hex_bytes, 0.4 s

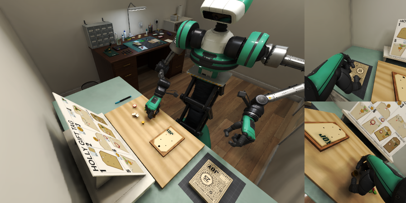R 12 663 594, -4 100 -5, -61 -7 -79, 17, tips 17 24 106, 17 70 108, 7 43 74, -10 40 66, -21 39 60. L 326 523 330, -65 76 -10, 8 20 98, 14, tips 17 -26 106, 17 -68 108, 7 -43 74, -10 -40 66, -21 -39 60. Base. Camera 1543, 0 67 74, 100 0 0

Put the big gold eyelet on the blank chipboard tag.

8037EE8018067E47FEEAF8068217FF8057A8801800800800800800800800800800800800800800800800D98800800800800800800800800800800800800800800800800800800
